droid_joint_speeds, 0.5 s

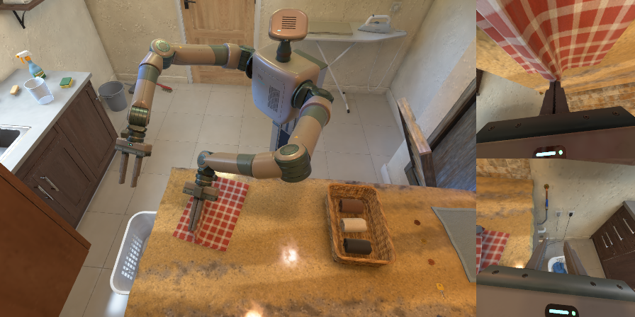R joints 109 17 -118 73 -86 33 29, 869 -7 157, 59 38 -71, 54 -84 0, 42. L joints 105 31 -121 105 -134 83 117, 762 269 70, 66 42 -62, -54 84 0, 2. Torso joints 845. Camera 903 728 1013, -40 -50 -77, -77 63 -1

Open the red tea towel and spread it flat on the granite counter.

[0.00, -0.06, -0.04, 0.02, -0.07, -0.03, 0.14, 0.67, 0.33, 0.49, 0.01, 0.38, 0.20, 0.00, -0.28, 1.00, 0.000]
